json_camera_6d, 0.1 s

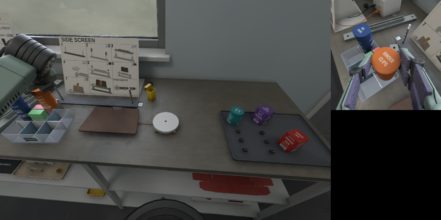R -457 -77 522, -61 19 76, 56 -57 60, 51. Base. Head 0 44. Camera 509, 0 -72 -69
{"arm": {"position": [-0.457, -0.077, 0.522], "rotation": [-0.555, -0.795, -0.244, 0.561, -0.574, 0.596], "gripper": 0.051}, "base": [0.000, 0.000, 0.000], "head": [0.001, 0.766]}

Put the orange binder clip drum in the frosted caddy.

{"arm": {"position": [-0.459, -0.070, 0.530], "rotation": [-0.555, -0.795, -0.244, 0.561, -0.574, 0.596], "gripper": 0.038}, "base": [0.000, 0.000, 0.000], "head": [0.001, 0.766]}
